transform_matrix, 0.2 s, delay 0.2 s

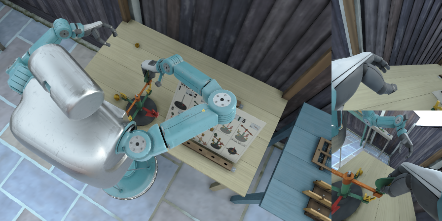R 374 -48 223, -13 9 -99, 20 98 6, 0, tips 15 40 124, 23 50 126, 5 53 124. L 448 202 262, 7 -76 -64, -100 -9 0, 48, tips 15 -15 124, 24 -78 125, 6 -78 125. Base. Camera -68 -407 1266, 30 18 -94, 49 -87 -1
right matrix: -0.972 0.200 -0.126 0.374 0.190 0.978 0.088 -0.048 0.141 0.062 -0.988 0.223; gripper: 0.000; thumb: 0.015 0.040 0.124; index: 0.023 0.050 0.126; middle: 0.005 0.053 0.124
left matrix: 0.059 -0.996 0.066 0.448 -0.640 -0.088 -0.763 0.202 0.766 0.002 -0.642 0.262; gripper: 0.048; thumb: 0.015 -0.015 0.124; index: 0.024 -0.078 0.125; middle: 0.006 -0.078 0.125
base: 0.000 0.000 0.000

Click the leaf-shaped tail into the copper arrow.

right matrix: -0.970 0.209 -0.121 0.375 0.200 0.976 0.083 -0.049 0.136 0.056 -0.989 0.211; thumb: 0.021 0.075 0.105; index: 0.019 0.032 0.117; middle: 0.005 0.037 0.115
left matrix: 0.059 -0.996 0.066 0.448 -0.640 -0.088 -0.763 0.202 0.766 0.003 -0.642 0.262
